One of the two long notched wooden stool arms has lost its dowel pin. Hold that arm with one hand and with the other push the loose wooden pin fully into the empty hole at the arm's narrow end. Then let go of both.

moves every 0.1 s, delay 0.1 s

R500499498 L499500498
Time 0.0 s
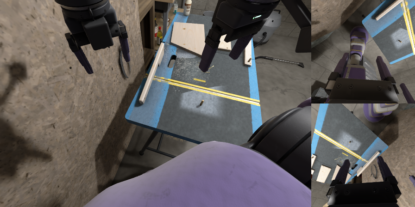C558 R533546302500600500411500455068e583517285 L477548303500600500589500545068e438509263

R496504504501501501500 L500503499501501500500
R491512514503501503500 L501509501502503500500
R487520524504502504500e495506509 L501515503504505500500
R484527532506503506497 L501520505505507500496
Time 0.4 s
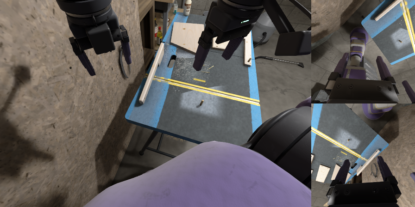C558 R530551309497600503410498457068e581518287 L477552305500600503591498541068e437511264

R483531535507504507500 L501522506505507501500
R483532535508504508496 L502523506505507501500
R485534534508504509500 L502522505506507500500
R487535533508504509500e494514510 L502522505506508500500
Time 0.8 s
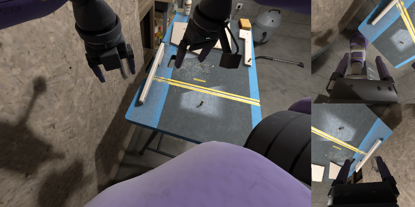C558 R523566325486598513408492462064e578521291 L478563308500599511595496530064e436516265

R489536533509504510500e496515508 L501522505505508500500
R491537533510504512497 L501522506505507500496
R495538531511505513500 L502522506506507500500
R499539528511505514500 L502522505506507501495
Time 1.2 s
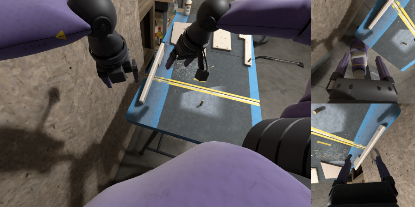C557 R519588344471592527408481466061e577531298 L479577316501598519598495519060e436526270

R505538524511505514500 L502522505506507501500
R510537521511506514497e500519499 L502522506506507500500
R517536516511507514500e502521497 L502522506505508500500
R525535511511508513497 L502522506505508500497
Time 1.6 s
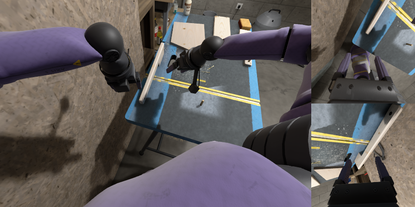C558 R523601350456579544410467471058e577535293 L480583315503596527600495507059e436527267

R530528502508509510500 L502521505505507501500
R532518492505511505500 L501519504505506501500
R531511486503512500500 L501518504505506500500
R526505481500513495500 L501519504505506500500
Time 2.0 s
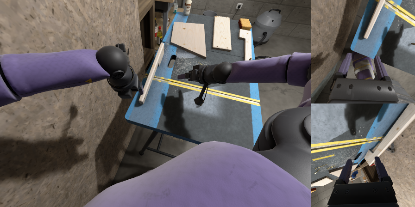C558 R537610349458570557410461482055e583541286 L481593318506594533600495496056e436533267

R519502477497514491500 L501521505505507500500
R516501476495514489497 L502522506506507500497
R514501476494514489500 L502522506506507500500
R513501475494513489500 L502522506505507501500
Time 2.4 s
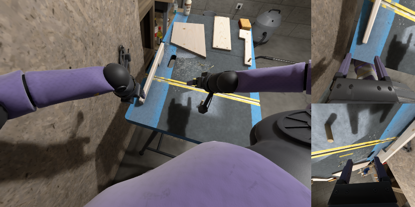C558 R545610339482579559403475504052e586538282 L482603322509591540599496485056e438540268

R512501474493512488494 L502522506506507501500
R512501475492512488500 L503521505506507500500
R511500476493512488496 L502520505505507500497
R509500480494510490500 L501516504504506500500
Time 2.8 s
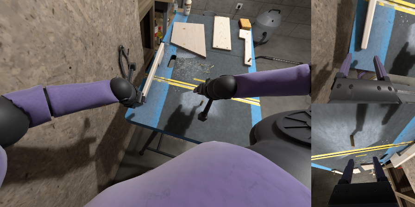C558 R550610329506585552403493523042e586537282 L483613325513588546597499474050e441547268

R506500485495506493500 L501511502503504500500
R502500491497503497500
R500500496499501499500 L500500498501500500500
R500500498
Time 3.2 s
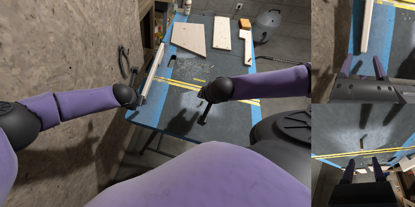C558 R552611326515587548404500530042e586538282 L484616326515587548596500470050e442549268

hold
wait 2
R499499497 L499498497
hold
hold
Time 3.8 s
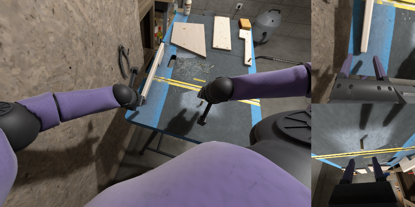C558 R552611325515587548404500529042e586538282 L484616326515587548596500471050e441549267

R499500498500500500497 L500500498500500500497
R500506500500500500497 L501506501
R501513502 L502512504
R502515503500500500495 L502514505501499500495
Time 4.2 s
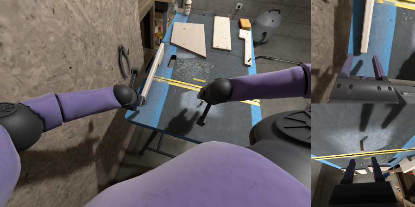C558 R552614326515587548404500529039e585539283 L484619327515587548596500470047e444551268

R502514503500500500488 L502514504501499500489
R502513502 L502512503500500500500
R500511502501500500497 L501510503500500500497
R500507501 L500506502
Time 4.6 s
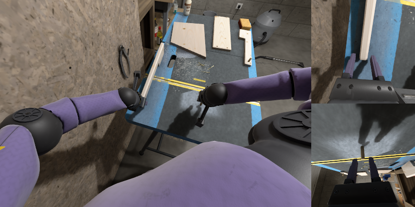C558 R553620328515587548404500529024e583543285 L485625330515587548596500471033e449555268

R500503499500500500500 L500503500
R500501499
hold
L500499497
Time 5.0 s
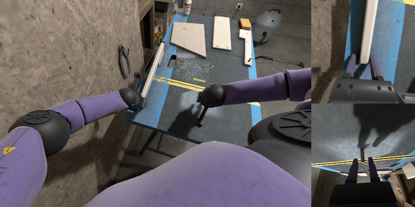C558 R553622328515587548404500529024e583544285 L485627330515587548596500471033e451556268

R500499498500500500476 L500499497500500500467
hold
hold
hold
hold
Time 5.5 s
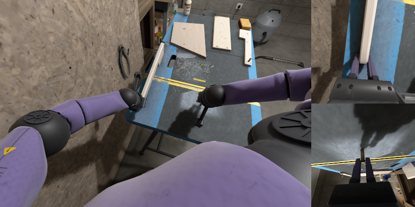C558 R553622328515587548404500529008e583543285 L485627330515587548596500471018e451556268

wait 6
L500498497
hold
hold
R499491498497503502500
R498484497494507505500
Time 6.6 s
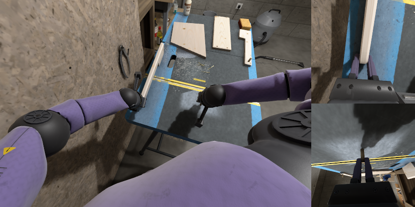C558 R553621328515587547405500530008e583542285 L485627330514587548596500471018e451556268

R494486497492509508500
R490490497491511509500
R487494497490512509500
R486497497489512510500 L499499497
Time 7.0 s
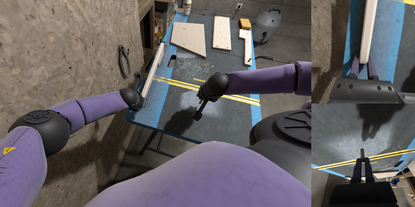C558 R550616328511593535410494543008e584540285 L485627330514587548596500471018e451556268

R485498496489512510500
R484499496490512509500
R484500496490512509500
R484500497490512510500
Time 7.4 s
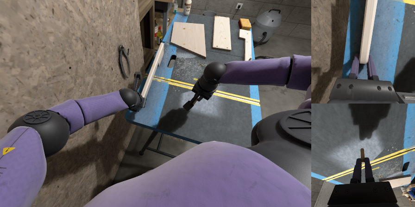C558 R543616327500599516422490562008e581542288 L485627330515587548596500471018e450556267

R484500497490512511500
R483501497490512511500
R483501497491512511500
R482501497492512511500
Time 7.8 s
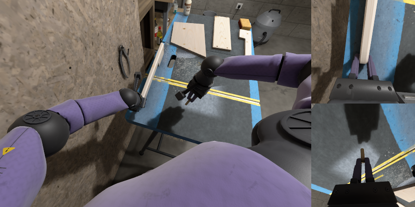C558 R536616326485599502437489577008e579544290 L485627330515587548596500471018e450556267

R482502498492512511500
R482502498493512512500e493503506
R482502498494512513500e494505504
R482503498494512513500e495508502
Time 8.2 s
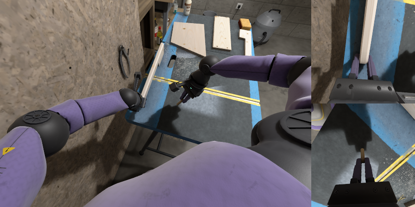C558 R528617326467594495455489589008e577546291 L485627330515587548596500471018e451556267

R482504498495512513500
R482503499496512514500
R482503499496512514500
R482504499496512514500
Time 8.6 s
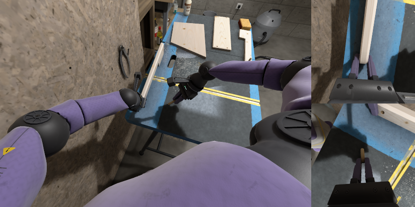C558 R520620326447585495475490596008e576550291 L485627330515587548596500471018e451556267

R482504499497512514500
R482504500497512514500
R481504501497512514500
R480504501497512514500
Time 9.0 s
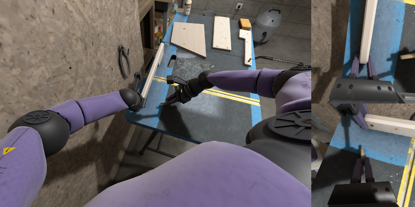C558 R512622327430571502495492600008e574556290 L485627330515587548596500471018e451556267

R478503502497512514500
R477503504497512513500
R480502504497509510500
R485501503498507508500e489518494
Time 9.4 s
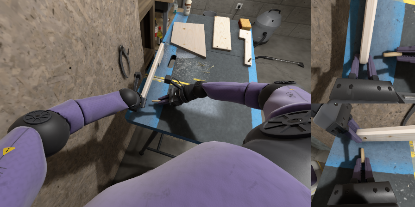C558 R502624329418556513514498599008e569565288 L485627330515587548596500471018e451556267

R492500501e493513495
hold
R500499498500500500500
hold
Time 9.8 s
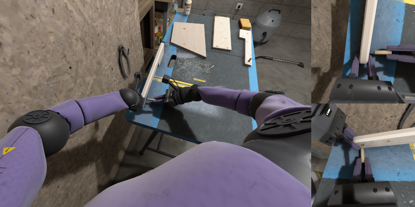C558 R500624330416552516519500598008e569568286 L485627330515587548596500471018e451556268

R499499498
hold
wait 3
R497499498500500501500
R494500498
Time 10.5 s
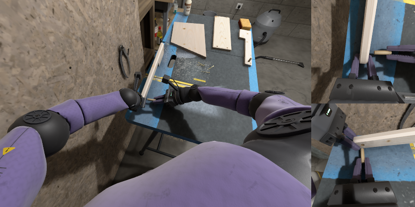C558 R499624330416551516519500598008e568568286 L485627330515587548596500471018e451556268

R494500499501501501500
R494499500
R494499500
R495499500
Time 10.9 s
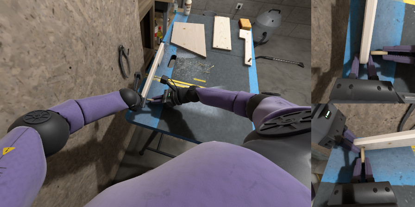C558 R497624331415550517520500598008e566569286 L485627330515587548596500471018e451556268

hold
R498498500
hold
R499498501
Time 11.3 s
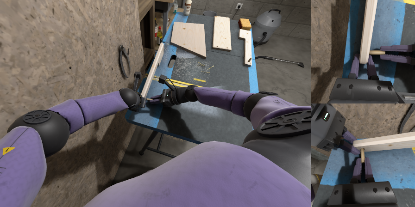C558 R496624331415550517520500598008e566569287 L485627330514587548596500471018e451556268

hold
R499499501
R498499500500502500500
R498499499500503500500
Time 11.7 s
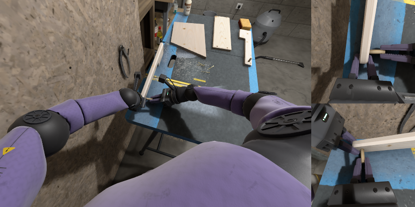C558 R496624332415550517520500598008e566569287 L485627330514587548596500472018e451556268

R498498498
hold
hold
hold
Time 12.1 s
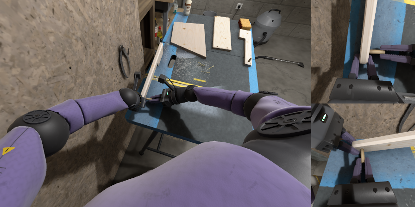C558 R496624332416550519522500598008e566569287 L485626330514587548596500472018e451556268

R499499500501499500500
R500500500500498500500
hold
R500500499501500500500
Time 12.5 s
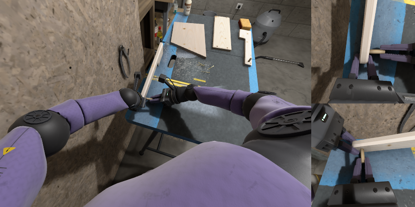C558 R496625332415550517520501598008e565569287 L485627330514587548596500472018e451556268

R500498499501500500500
R500496498
hold
R499498499
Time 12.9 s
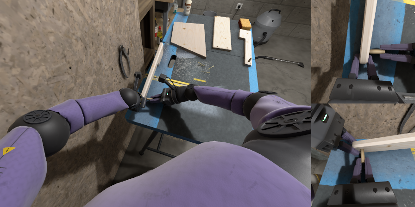C558 R496624332415550517519500598008e566569287 L485626330514587548596500472018e451556268

hold
R499500499
R499500499500502500500
R499500498500503500500
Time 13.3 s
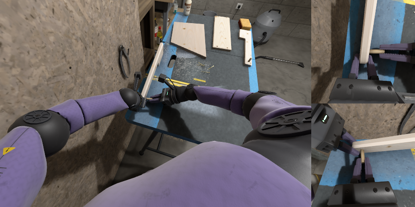C558 R495624332415550518520500598008e566569287 L485627330514587548596500471018e451556268

R499499498
R499499499500501500500
R499499499
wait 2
R498499498501502500500
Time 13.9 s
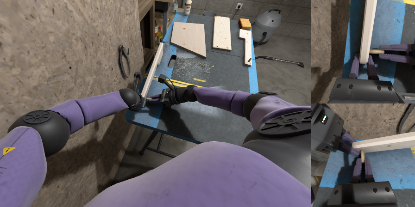C558 R495624332415550519522500598008e566569287 L485627330514587548596500471018e451556268

R496499498501504501500
R494499498500504501500
R493499498500503500500
R492499499500502500500
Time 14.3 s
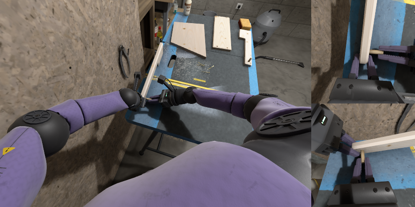C558 R494624332416549524527500596008e566570286 L485627330514587548596500472018e450556267

R490499500
R490499501
R490499501
R492498500
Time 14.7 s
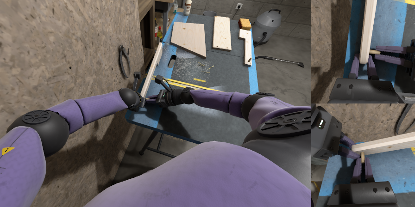C558 R492625332417550524528500596008e564570287 L484627330514587548596500472018e451556268

R494498499
hold
hold
R499498498
R503498497
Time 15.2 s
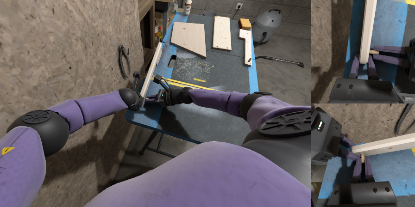C558 R491625332417550525528500596008e565570287 L484627330513587548596500472018e451556268

R503499496
R502499497
hold
R499499498
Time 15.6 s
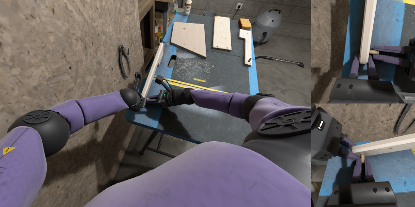C558 R493624332417549525528500596008e565570286 L486627330515587548596500471018e451556268

hold
R499499498
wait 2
R499499498500500500510
R499499498500500500509
hold
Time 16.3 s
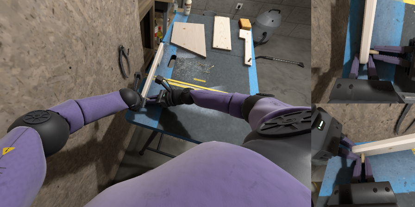C558 R492625332417549525529500596008e565570286 L485627330515587548596500471018e451556268

hold
R503498498500500500504
R509497496
R515493493500500500513 L500498497500500500516
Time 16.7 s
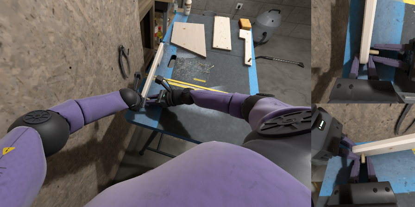C558 R493624332417549525529500596017e566570286 L485627330515587548596500471018e451556268

R521485492
R525476491501500500513
R526468491
R523468491500500500507e523475492 L499496496500499500505
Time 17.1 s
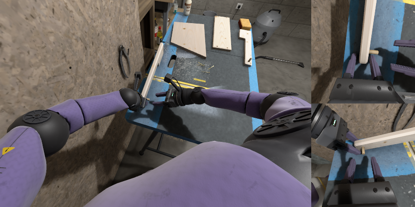C558 R503616328417549525529499596043e578560282 L486626330515587548596500471034e451556268

R518474493e516482492 L497490493
R511483495 L496483490501500500507
R503492497 L497477488
L497469489500500500506
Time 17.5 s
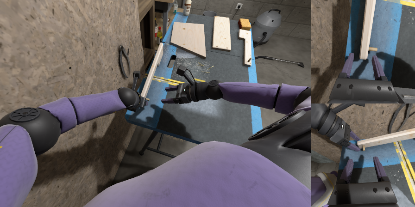C557 R510611330417550525528500596050e583558284 L485625332514586549596500472046e444555272

L497463491
L498464492499500500503
L499470493
L500480495
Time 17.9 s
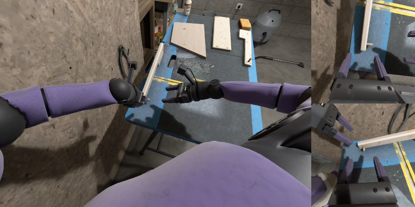C558 R510607326417549525529500596050e583554280 L483606324514587548596500472055e438541268

hold
hold
hold
hold
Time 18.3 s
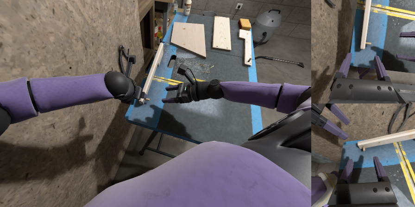C558 R510607326417549525529500596050e583554280 L483603324514587548596500472055e437540268

hold
R501499498 L500499499
hold
hold
hold
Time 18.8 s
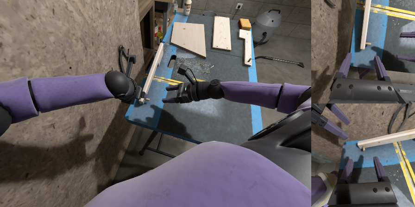C558 R510607326417549525529500596050e583554280 L484603324514587548596500472055e437540268

hold
hold
hold
hold
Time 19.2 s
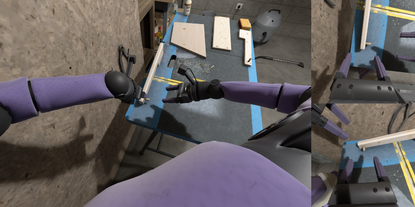C558 R510607326417549525529500596050e583554280 L484603324514587548596500472055e437540268

hold
hold
hold
hold
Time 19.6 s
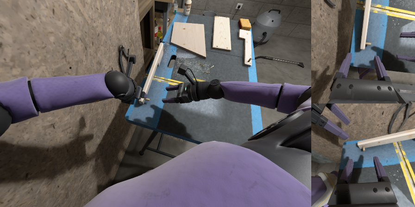C558 R510607326417549525529500596050e583554280 L484603324514587548596500472055e437540268

done
